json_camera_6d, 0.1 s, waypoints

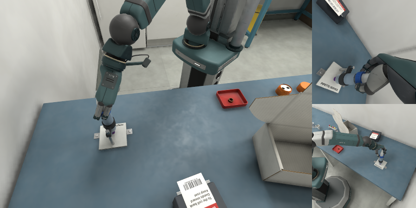R -158 16 521, -38 53 76, -12 78 -61, 32, tips 15 22 124, 22 69 125, 4 70 124. Base. Camera 576, 0 -63 -78
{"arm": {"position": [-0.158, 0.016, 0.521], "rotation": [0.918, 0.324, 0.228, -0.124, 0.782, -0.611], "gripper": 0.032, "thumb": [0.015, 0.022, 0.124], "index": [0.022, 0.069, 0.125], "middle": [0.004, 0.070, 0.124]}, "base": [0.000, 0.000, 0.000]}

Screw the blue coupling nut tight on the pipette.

{"arm": {"position": [-0.160, 0.016, 0.519], "rotation": [0.863, 0.437, -0.253, -0.501, 0.681, -0.534], "gripper": 0.018, "thumb": [0.018, 0.053, 0.114], "index": [0.021, 0.052, 0.119], "middle": [0.005, 0.062, 0.121]}, "base": [0.000, 0.000, 0.000]}
